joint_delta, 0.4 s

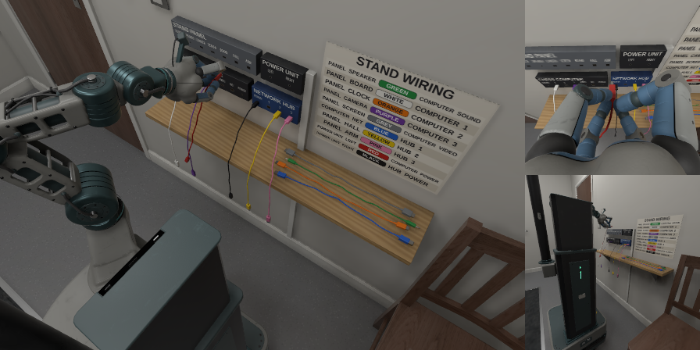R joints 29 92 -31 129 -29 24 132, 146 -475 1115, 0 -87 -50, -70 36 -62, 9, tips 0 -14 157, 21 0 125, 0 14 160, -14 0 160. Torso joints 492. Base. Camera -399 66 1693, 35 -50 -80, -82 -58 0

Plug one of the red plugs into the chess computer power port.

R431298689531768309521491i500500500m500492496r508500496 B500500500
